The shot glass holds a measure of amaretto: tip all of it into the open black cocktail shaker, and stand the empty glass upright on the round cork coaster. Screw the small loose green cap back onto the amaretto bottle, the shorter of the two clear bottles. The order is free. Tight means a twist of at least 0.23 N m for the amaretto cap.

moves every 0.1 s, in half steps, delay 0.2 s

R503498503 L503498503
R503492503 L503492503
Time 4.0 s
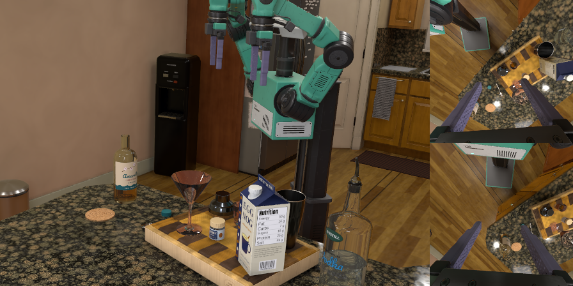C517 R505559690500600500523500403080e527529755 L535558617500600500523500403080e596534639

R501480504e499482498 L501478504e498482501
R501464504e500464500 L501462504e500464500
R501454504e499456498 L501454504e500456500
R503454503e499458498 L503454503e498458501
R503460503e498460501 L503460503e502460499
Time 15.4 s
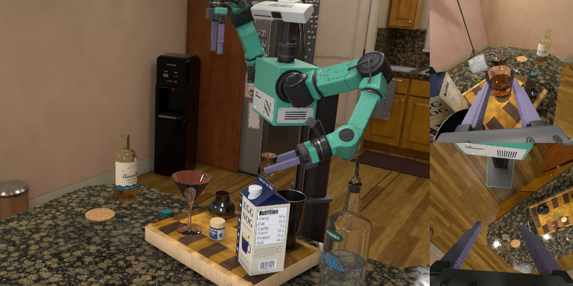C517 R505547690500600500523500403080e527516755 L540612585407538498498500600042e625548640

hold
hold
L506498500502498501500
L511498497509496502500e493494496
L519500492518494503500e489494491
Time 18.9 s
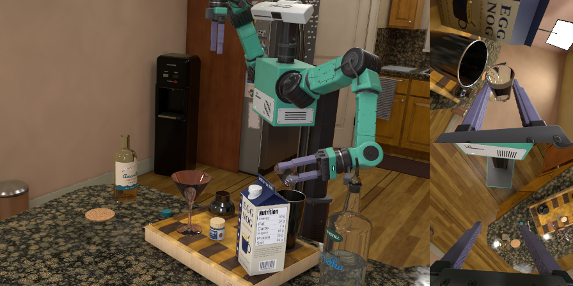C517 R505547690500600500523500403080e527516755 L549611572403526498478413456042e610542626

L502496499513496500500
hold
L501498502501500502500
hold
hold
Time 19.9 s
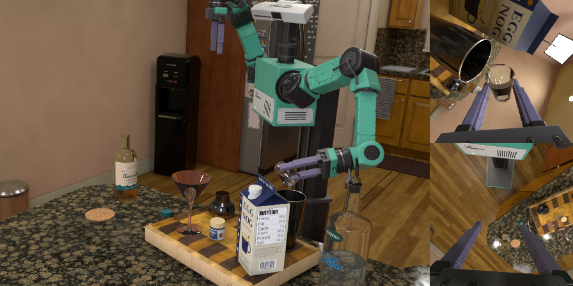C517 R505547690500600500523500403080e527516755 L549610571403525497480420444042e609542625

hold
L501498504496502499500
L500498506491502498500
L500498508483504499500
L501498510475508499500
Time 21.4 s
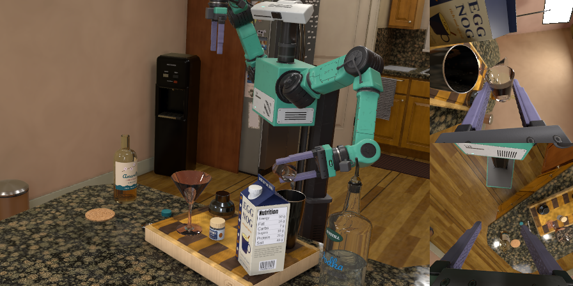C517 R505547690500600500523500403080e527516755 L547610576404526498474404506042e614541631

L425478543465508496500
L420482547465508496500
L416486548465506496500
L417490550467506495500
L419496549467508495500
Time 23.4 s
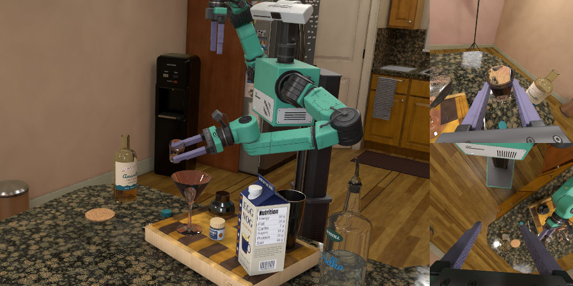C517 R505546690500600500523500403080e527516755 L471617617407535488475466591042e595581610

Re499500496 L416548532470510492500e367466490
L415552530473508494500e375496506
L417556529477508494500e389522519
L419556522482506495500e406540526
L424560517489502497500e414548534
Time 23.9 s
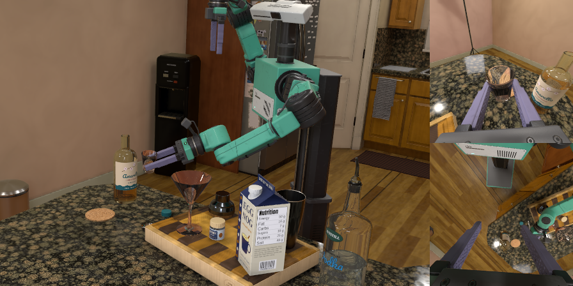C517 R504547690500600500523500403080e527517755 L448630624408537486482491598042e561575609

L426564510493500498500
L425566506
L429564500
L439558498500498500500
L453552495
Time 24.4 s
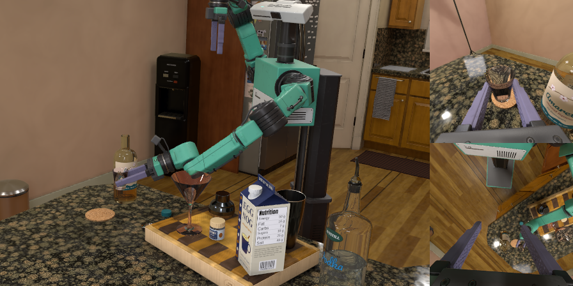C517 R505547690500600500523500403080e527516755 L426648628408537485484500599042e539589621

L467550493
L483546493
L494540493501496498500
L501528496
L502518499
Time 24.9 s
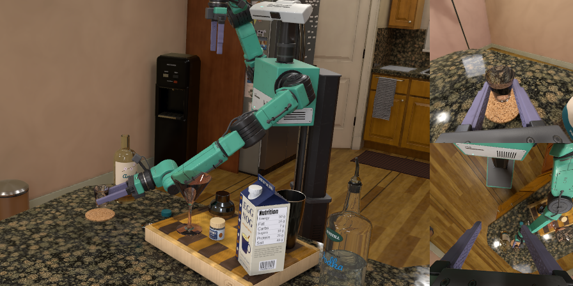C517 R505547690500600500523500403080e527516755 L415662627408537485483500599042e530600636

L504510501
L505502503
L505498503
hold
hold
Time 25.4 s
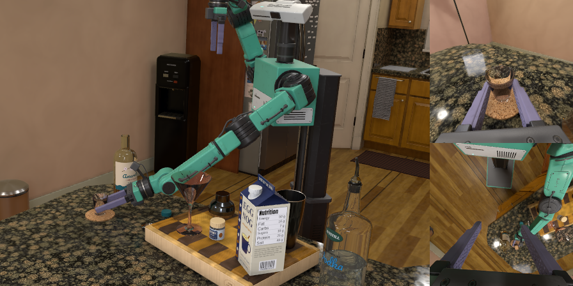C517 R505547690500600500523500403080e527516755 L415666626409538484482499598042e529602640

hold
hold
L505496503
hold
hold
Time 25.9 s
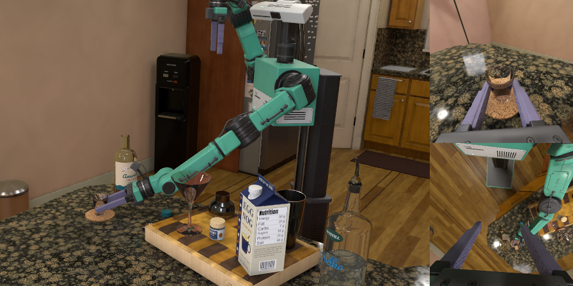C517 R505547690500600500523500403080e527516755 L415666626409538484482499598042e529602640

L505496503498500501528
hold
hold
hold
L505494503
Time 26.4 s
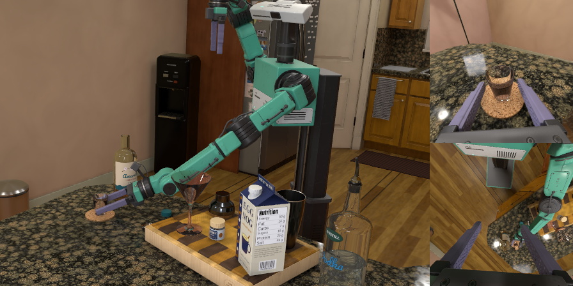C517 R505547690500600500523500403080e527516755 L415666626409538484482500598070e529602640

L510490505
L514484506
L523470508
L532456509
L544452508500494500500
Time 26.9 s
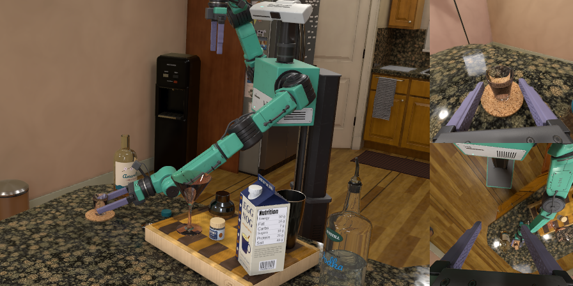C517 R505547690500600500523500403080e527516755 L417664626409538483482500598070e533601633

L554458507501488498500e534462448
L566472503502480493500e527462458
L573484499503470491500
L578492495504460486500
R501500504 L582494494507454483500
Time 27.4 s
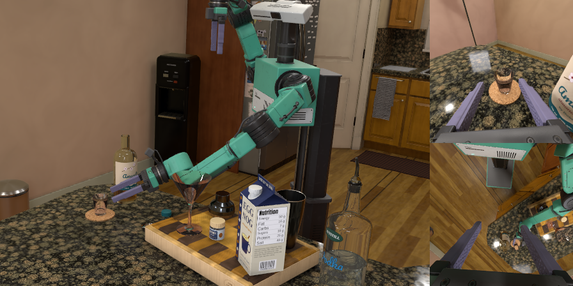C517 R505547690500600500523500403080e527516755 L431655627413542474471499596070e543592620

R499506502499506498500 L582498494511448480500
R496514501501514496500e483508499 L575498494513446479500
R490526501501524489500e466518500 L566498497513446481500
R481540499500536485500e455524503 L554498498516444483500
R474552495500546479500 L543500497519444486500
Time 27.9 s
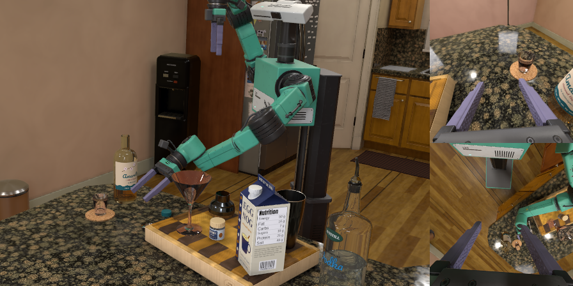C517 R504549690503600501516500401080e523518755 L452654625440559446432499574070e543591619

R469558495497552476500 L537500499521444487500
R469560493494552475500e453532516 L534500500524442489500
R468558491493552475500e444542523 L528498504524444491476
R466558489490552474500e442550528 L523500506525444494500
R463558488486550475500e444556536 L517500507526444496500
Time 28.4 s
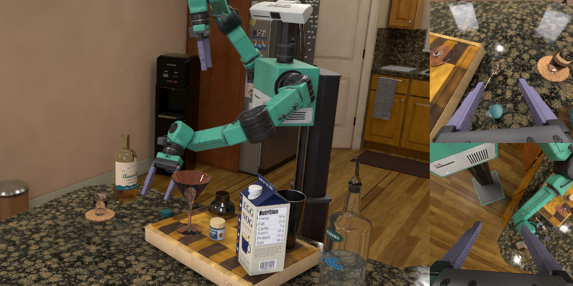C517 R496564688523597493471500404080e511526758 L462655624480576438405499530070e536591625

R460558485484550475500e446564543 L513502509525446499500
R457556484480550477500e455562545 L511502509523448501500
R456556484477550478500 L509502510525448505500
R453554483475548480480 L509502510525448507500
R451554481474548483500 L508504512524450510500e495494504
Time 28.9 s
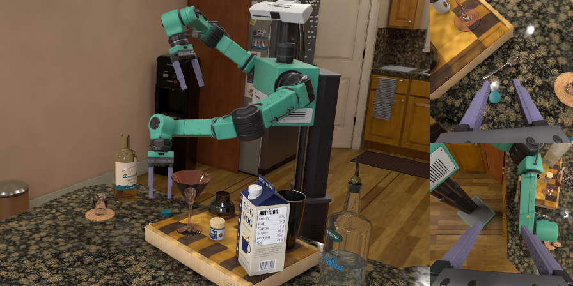C517 R484580683535586464430500429080e498542771 L466656625509589456402499479046e531592630

R448554480472550483500 L508504512521448513500
R444554481469550486500 L508504512519446515500
R440556482466550489500 L509506516519446515500
R438554483464550492500 L512504517518446518500
R438552483465550496500e500532527 L514504519516446518500
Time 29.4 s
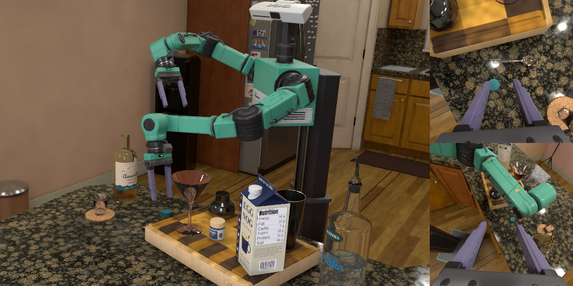C517 R469596678523567429405500468060e496553784 L467658629514598482425499434046e534592627

R438550483466550500500e500520515 L515504516512450519500
R439548485467550502500 L517504514509458516500
R442548486466550506500 L514504511507470510500
R443546490467550510500 L510502505504482505500
R446540495472546511500 L505500503503492503500
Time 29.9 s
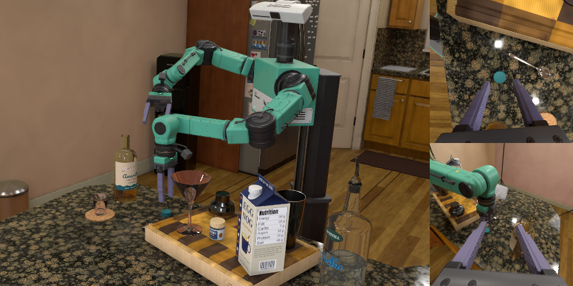C517 R452610673487540409401500515060e495560787 L471659633502600498461499408046e544595621

R453536497478540509500
R468526497486528508500
R483514499492518507500
R494504502495510504500
hold
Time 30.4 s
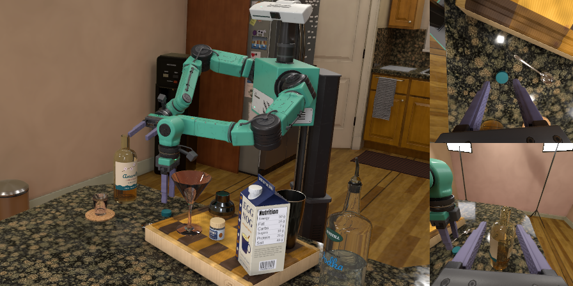C517 R440620672454519413412500547060e492565778 L471660633500600500466500406046e545595620

hold
hold
hold
hold
L501500502
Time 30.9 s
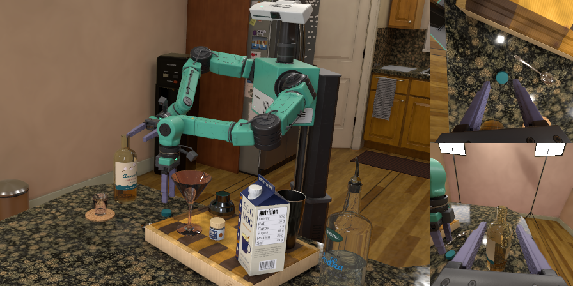C517 R439621672451517414413500550060e492565778 L471660633500600500466500406046e545595620

R505496503 L500500500
hold
hold
hold
R496500493 L501506502
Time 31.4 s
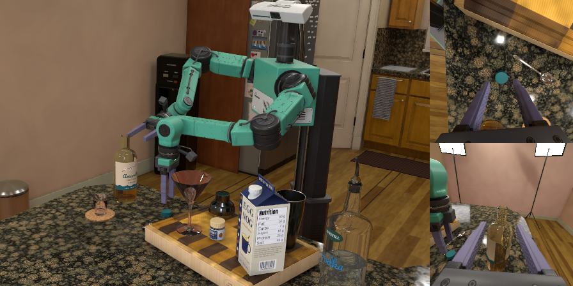C517 R440620672451517414413500550060e492565778 L471660633500600500466500406046e545595620

R491502484 L501514502
R488506472 L501522502
R481506464 L501528502498500501500
R477508459 L498534501
R477508457502500499500 L499536502
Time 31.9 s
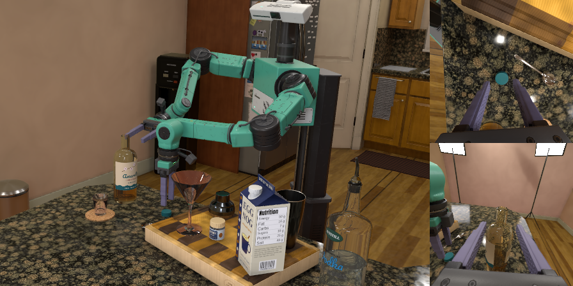C517 R437621667451517414413500549060e491567772 L471664633500600500466500406046e544597621

R481506466 L501530502
R489504476 L502520501
R494500487 L503510503
R496498495500500500460 L503504503500500500460
R500498500500500500460 L503500503500500500460
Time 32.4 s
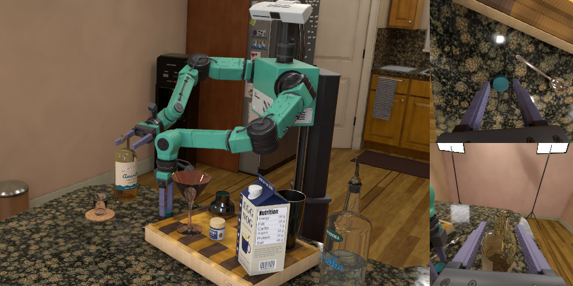C517 R431624657451518414413500549060e490571763 L470672633500600499466499406046e544600623

R501498502498502501460 L502498501500500500460
R502498501498502501460
R502498501500500500472
hold
hold
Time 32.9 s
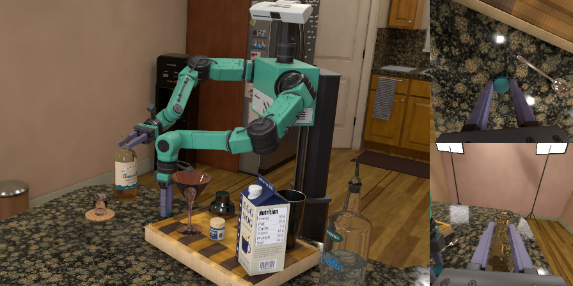C517 R431624657451517415413500550028e490572762 L470672633500600500466500406032e543600623

R503496503 L501492504
R503490503 L501482504500498500500
R511484503500498500500 L502466501500490500500
R523478506 L503450503500480500500
R544474508498494501500e500478515 L504434505500464500500
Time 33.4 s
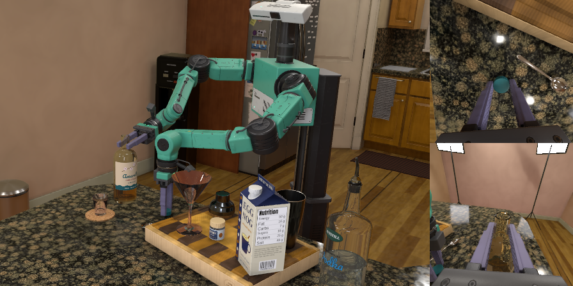C517 R431624657451518415413500549028e490571763 L470670633500600500468500405032e544599622

R563476508498490501500e500480521 L502422508498450501500
R572484512499488502500e499490525 L502418512500438500500
R574492511497488503500e501494523 L498420513500430500500
R563500508498490501500e500500515 L496422514500428500500
R545504505498492501500 L493424517500430500500e477478507
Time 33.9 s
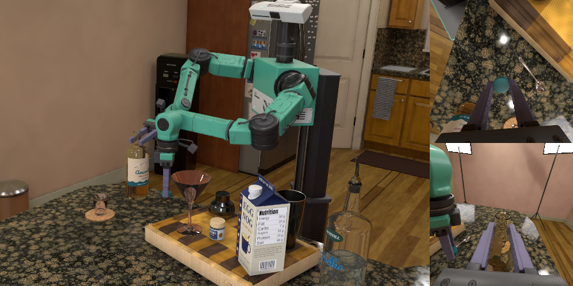C517 R445621658458519411410500543028e491565769 L469651634499600499511500401032e543594621

R526508505 L494428521500430500500
R514508504 L492430523500430500500e472472511
R506504505 L492432528500430500500e473458506
R505502503 L490432530500430500500e475446506
L490436530500430500500e476448509
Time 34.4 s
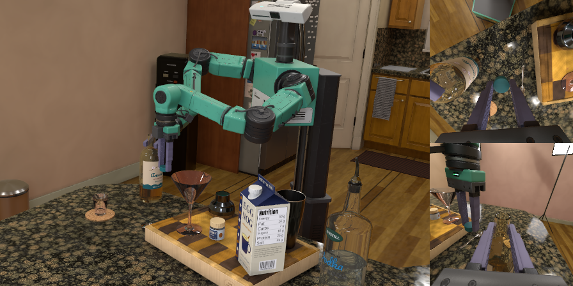C517 R453623659462518409408500539028e491566770 L467632639500600499570500429032e537586622

L489440533500432500500e477448513
L488446535501434502500e474448516
L484448538501434502500e473452521
L484452543501432502500e471460530
L482460545501432502500e469472535
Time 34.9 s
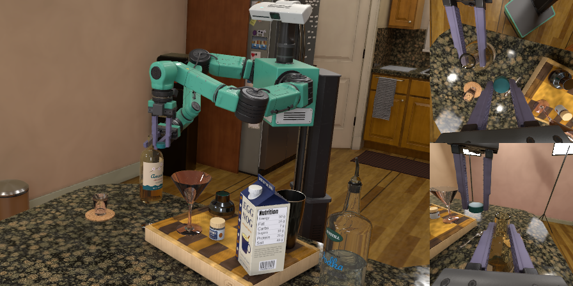C517 R453624659462518409408500539028e491567770 L463616647500600499599500485032e531572625

R503496503 L480472546501436502500e471482536
L480482546500440500500e474480537
L484494538501452502500e478480530
L490504528501464502500e485490521
L494508516501480502500
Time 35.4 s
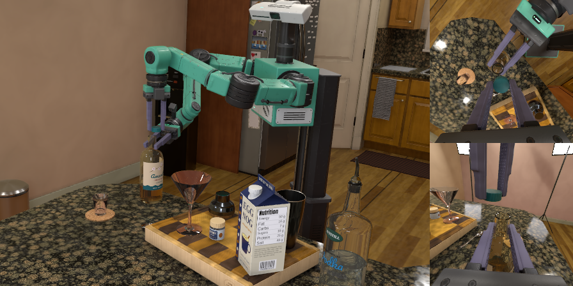C517 R453624659462518409408500539028e491567770 L457608659501600499590500543032e525566634

L500508506500492500500
hold
hold
L503498503
hold
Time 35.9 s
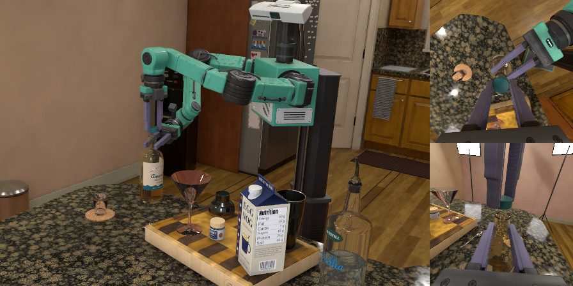C517 R453624659462518409408500539028e491567770 L455610662500600500584500555032e524566635

L502500501501500502500
L502504501500500508500
L503508503498500513500
L504510505499500517500
L504512505499500519500
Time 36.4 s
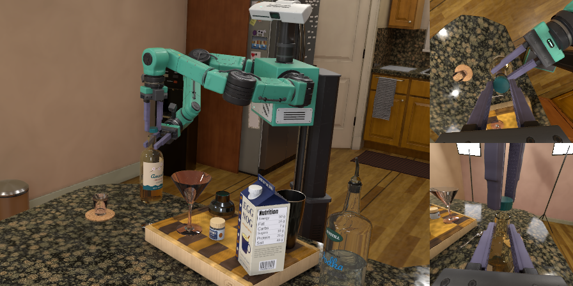C517 R453624659462518409408500539028e491567770 L455611662496600500584503555032e525567633

L503512503
L502508501501500504500
L501506502
L501506504
L501504502
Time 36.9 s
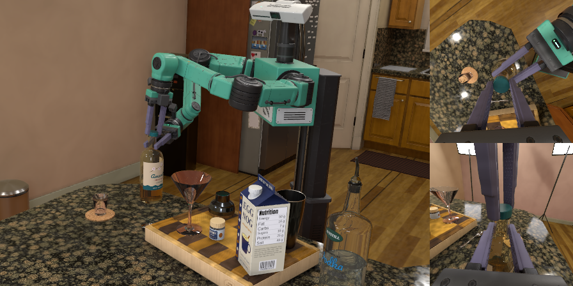C517 R453624659462518409408500539028e491567770 L455614662486599500583512555032e528569628

L499502502499500498500
L499500502500500492500
L501500502500500485500
L501500502501500483500
L501500502500500485500
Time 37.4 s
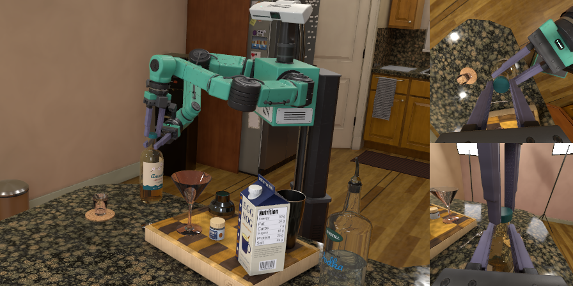C517 R453624659462518409408500539028e491567770 L454616662491600500583508555032e526569632

L502500501500500494500
L504500501
hold
hold
hold
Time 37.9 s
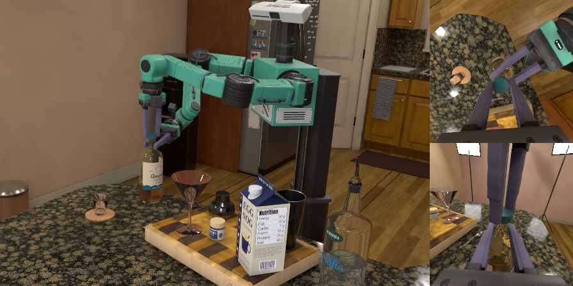C517 R453624659462518409408500539028e491567770 L454616662500600500584500555032e523569635

hold
L503500503500514500500
L505500503500540500500
L504500501500570500500
L504502501500592500500
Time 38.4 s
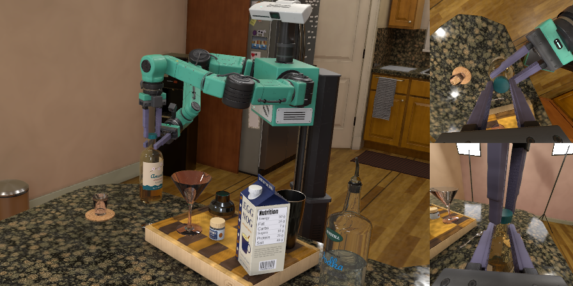C517 R453624659462518409408500539028e491567770 L454616662500600500588500548032e523569635

L502502501500602500500
L505500503500606500500
L504500501500608500500
L504500501500608500500
L504502501500606500500
